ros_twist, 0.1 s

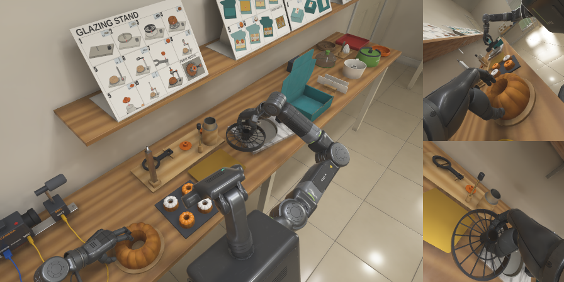R 477 -436 161, 0 1 -100, 100 9 1, 30, tips 16 23 124, 24 67 125, 6 67 125, -10 43 56, -22 42 50. L 404 230 90, 7 -43 -90, -14 89 -44, 67, tips 15 -6 124, 24 -88 126, 6 -88 125, -10 -40 66, -21 -39 60. Base. Camera -112 291 987, 54 -48 -69, -66 -75 0

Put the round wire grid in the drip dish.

right_twist: {linear: {x: 0.069, y: -0.225, z: -0.044}, angular: {x: 0.02, y: 0.02, z: -0.09}}
right_gripper: {position: 0.015}
right_thumb: {thumb_x: 0.000, thumb_y: 0.000, thumb_z: 0.000}
right_index: {index_x: 0.000, index_y: 0.000, index_z: 0.000}
right_middle: {middle_x: 0.000, middle_y: 0.000, middle_z: 0.000}
right_ring: {ring_x: 0.000, ring_y: 0.000, ring_z: 0.000}
right_little: {little_x: 0.000, little_y: 0.000, little_z: 0.000}
left_twist: {linear: {x: 0.000, y: 0.000, z: 0.000}, angular: {x: 0.00, y: 0.00, z: 0.00}}
left_gripper: {position: 0.067}
left_thumb: {thumb_x: 0.000, thumb_y: 0.000, thumb_z: 0.000}
left_index: {index_x: 0.000, index_y: 0.000, index_z: 0.000}
left_middle: {middle_x: 0.000, middle_y: 0.000, middle_z: 0.000}
left_ring: {ring_x: 0.000, ring_y: 0.000, ring_z: 0.000}
left_little: {little_x: 0.000, little_y: 0.000, little_z: 0.000}
cmd_vel: {linear: {x: 0.000, y: 0.000}, angular: {z: 0.00}}
